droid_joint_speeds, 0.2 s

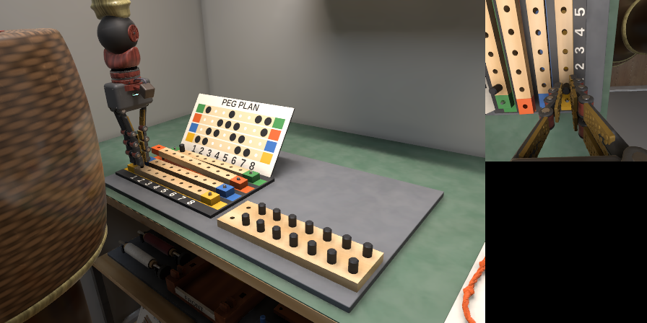R joints -5 15 71 88 -3 6 -67, 398 29 68, 0 -1 -100, -96 26 0, 12. Torso joints 454. Camera -222 -580 386, 81 43 -39, 45 -89 -6

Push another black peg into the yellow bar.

[0.00, 0.14, 0.03, -0.12, -0.03, -0.06, 0.03, 1.00, 0.000]
